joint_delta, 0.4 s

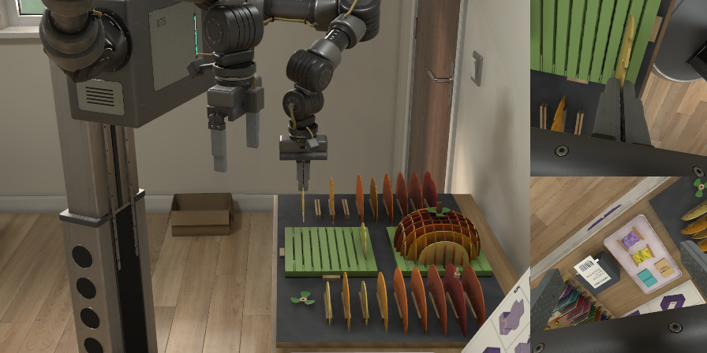R joints 139 45 -131 117 -73 28 154, 454 -355 448, 0 0 -100, 0 100 0, 110. L joints 90 15 -115 122 -69 -13 128, 382 126 183, 0 1 -100, -92 -40 0, 1. Torso joints 886. Base. Camera 984 -1386 888, -39 84 -39, 91 42 -2

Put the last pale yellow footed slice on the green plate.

R499499501501501500502500 L426429477400526458477499 T501 B500500500
